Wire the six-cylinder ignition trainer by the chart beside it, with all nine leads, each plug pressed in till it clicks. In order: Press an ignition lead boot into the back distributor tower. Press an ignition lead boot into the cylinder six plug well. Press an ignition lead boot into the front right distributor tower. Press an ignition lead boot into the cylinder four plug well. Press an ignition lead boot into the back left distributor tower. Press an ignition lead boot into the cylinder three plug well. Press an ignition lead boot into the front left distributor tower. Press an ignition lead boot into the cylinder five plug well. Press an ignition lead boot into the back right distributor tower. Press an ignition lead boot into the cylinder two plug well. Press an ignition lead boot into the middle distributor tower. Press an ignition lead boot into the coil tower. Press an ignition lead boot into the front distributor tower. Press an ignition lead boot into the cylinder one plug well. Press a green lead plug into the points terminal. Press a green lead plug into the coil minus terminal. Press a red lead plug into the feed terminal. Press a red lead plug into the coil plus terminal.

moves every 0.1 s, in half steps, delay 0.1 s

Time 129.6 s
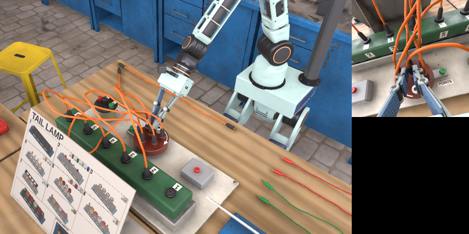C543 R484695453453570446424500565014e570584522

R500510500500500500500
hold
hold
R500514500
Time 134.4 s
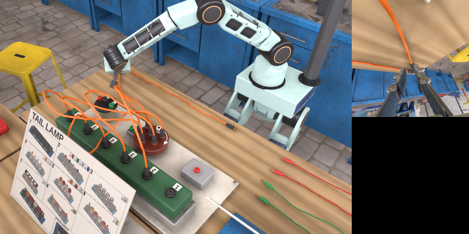C543 R442710544488571570401499484021e526618507

R502502500
R499504504
R495508528
R488512555500498500500
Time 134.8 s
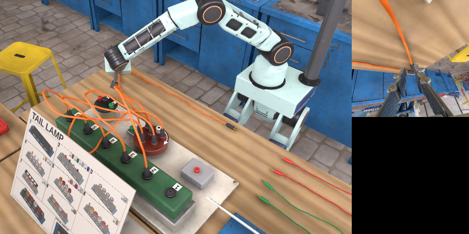C543 R442710546488571570401499484021e526618507

R486520569
R486524567500498500500
R490530547
R493532527
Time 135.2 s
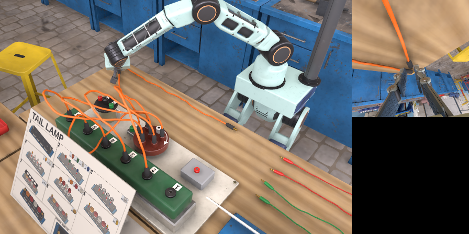C543 R439715558487571570402499483021e524620512

R498528512
R499520504
hold
hold
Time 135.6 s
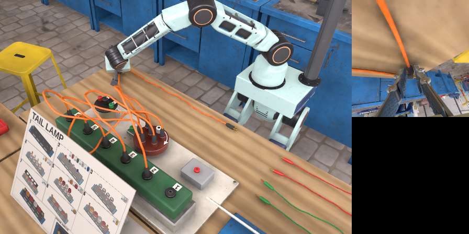C543 R439720561487570570402499483021e521623513

R500502498498498500479
hold
hold
R498502500
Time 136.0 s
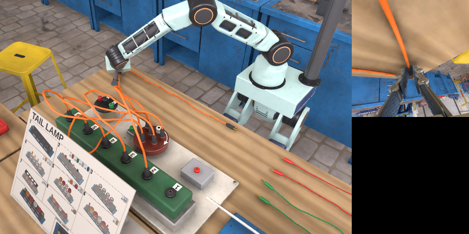C543 R439720561486571569402499482014e522623513

R498498500
R498468498494502499500
R499430494486506498500
R502408478468514496500
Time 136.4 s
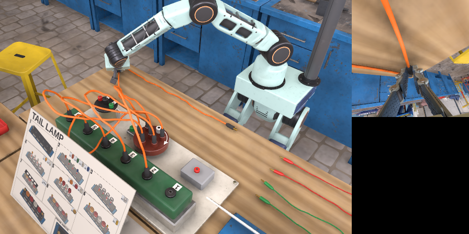C543 R438715560487573567402499483014e522621514

R502410458452520495500
R501418439444522494500
R501428427444522496500
R502438419443522498500
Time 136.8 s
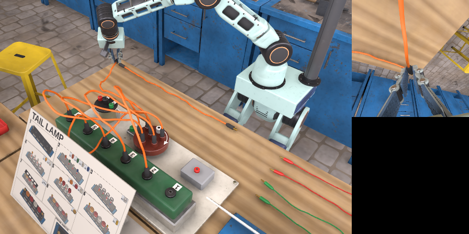C543 R439696550497592539400498497014e526614525

R503444413443522502500
R504448409440524504500
R505452405440524507500
R505458405441522510500
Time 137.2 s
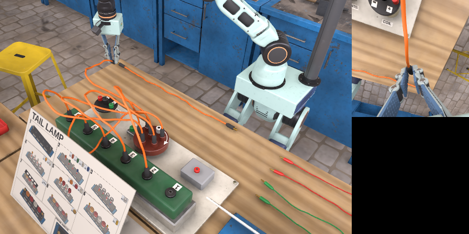C543 R440684531498600499401499514013e528611534

R507460404443522512500
R508466400443522514500
R507476396442522516500
R503496395444522518500
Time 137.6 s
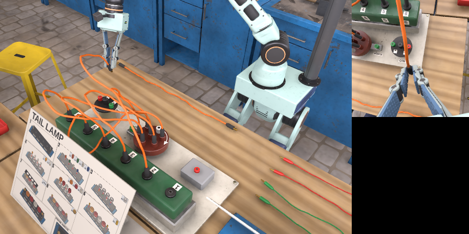C543 R441676507484588455405499532013e539601542

R498516400448522519500
R493536424465516514500
R491548450482508507500
R493536472
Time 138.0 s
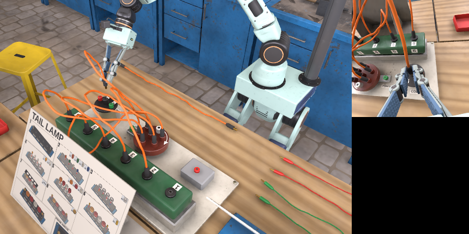C543 R440682490470571436409499542013e542599546

R498516489
hold
hold
R500512502
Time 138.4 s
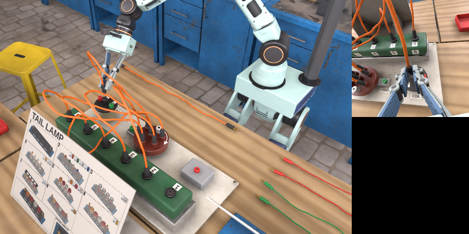C543 R440684489469571436410499543014e541600546

R500520502498500502500
R498520500
R500514500
R500512498
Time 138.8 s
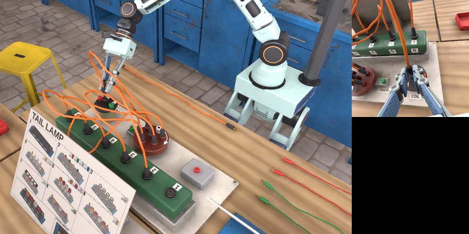C543 R440687489469570435410499543014e540601548

R500514500
R500512500
hold
hold
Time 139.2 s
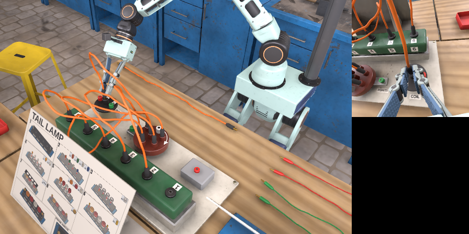C543 R440689489469569435410499543014e539602548

R500516500
R502526500
R502528500
R500528500
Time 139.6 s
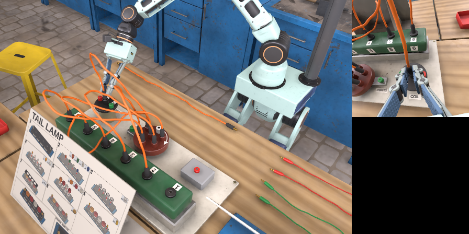C543 R440691489468569435410499543013e538603549

R500528500
R500520502
R500508500
R500498500
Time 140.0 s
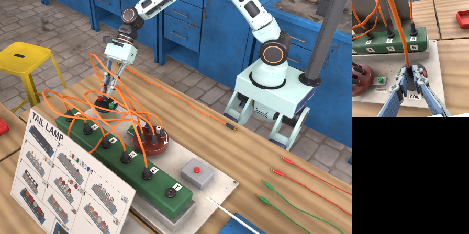C543 R440692489468568435410498543014e538603549

R500496500
hold
hold
R500496502500500500514
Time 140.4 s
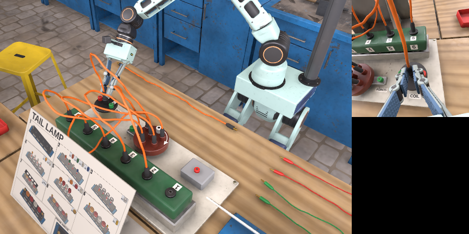C543 R440692489469570436410499543014e538603548

R500496502500500500508
hold
hold
R505492507
